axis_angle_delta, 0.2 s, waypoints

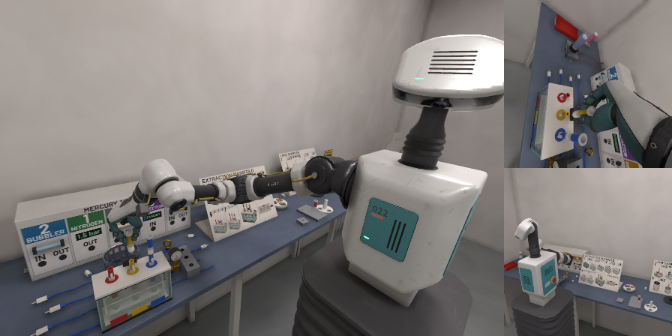R 427 -525 258, -12 -14 -98, 84 -55 -2, 7, tips 15 34 124, 24 55 126, 6 58 125, -10 43 56, -22 42 51. Base. Camera 548 110 685, -63 -70 -33, -76 65 7

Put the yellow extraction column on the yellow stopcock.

position: 0.1 -0.1 -1.0; rotation: 0.73 0.31 0.61 0.3; gripper: 0.0; thumb: 0.1 1.2 -0.4; index: -0.2 -0.6 -0.2; middle: 0.0 -0.6 -0.2; ring: 0.0 -0.1 0.0; little: 0.1 -0.1 0.0
base: 0.0 0.0 0.0
